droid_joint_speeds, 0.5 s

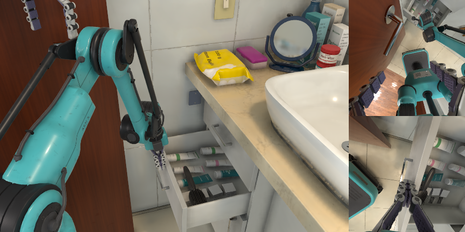R joints -12 68 157 -7 86 -33, 602 -86 538, 10 -10 -99, 70 -70 14, 0. L joints -12 -7 85 0 90 12, 406 98 1080, 0 0 -100, 0 -100 0, 116. Torso joints 13. Camera -113 -530 1349, 72 39 -57, 48 -88 0

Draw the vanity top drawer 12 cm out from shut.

[-0.17, -0.32, 0.01, -0.31, -0.13, 0.20, 0.72, 0.00, 0.00, 0.00, 0.00, 0.00, 0.00, 0.00, 0.000]
